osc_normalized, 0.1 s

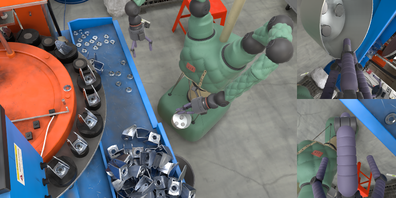R 420 -245 844, 5 33 -94, 70 -68 -21, 102. L 471 115 712, 52 -58 -63, 84 20 51, 10. Camera 1125 430 1940, -40 -33 -85, -71 70 6

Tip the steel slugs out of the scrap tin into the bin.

[0.000, 0.000, 0.000, 0.000, 0.000, 0.000, -0.99, 0.079, 0.041, -0.113, -0.098, 0.062, 0.114, 0.99]
